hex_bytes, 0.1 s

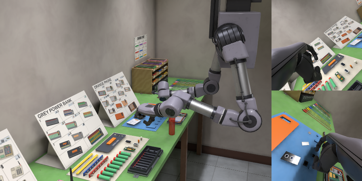R 213 738 1900, 0 100 0, 52 0 86, 5, tips 15 32 109, 22 61 110, 5 43 74, -11 40 66, -27 38 59. L 15 555 1285, -39 87 31, 68 50 -54, 10, tips 16 -29 108, 22 -64 110, 5 -43 74, -11 -40 66, -27 -37 59. Base. Camera 758, -1 30 96, 100 2 0

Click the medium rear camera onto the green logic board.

8007FE82C800800800F20800800800800800800800800800800800800800800800800800800800800800E3D800800800800800800800800800800800800800800800800800800
